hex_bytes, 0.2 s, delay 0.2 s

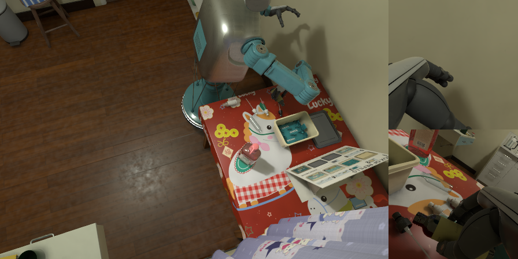R 558 1323 753, -2 97 -25, -92 -12 -37, 28, tips 15 24 124, 22 67 125, 4 67 125. L 615 1118 1180, 58 14 -81, -81 22 -54, 96, tips 15 12 123, 21 -106 124, 4 -106 125. Base. Camera 2061, 3 93 38, 100 -3 0

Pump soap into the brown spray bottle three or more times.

800800800800800800DD580481A7F47F37EE7F37FE7F37F98008008008008008000008008008008008008008008008007F48007BB
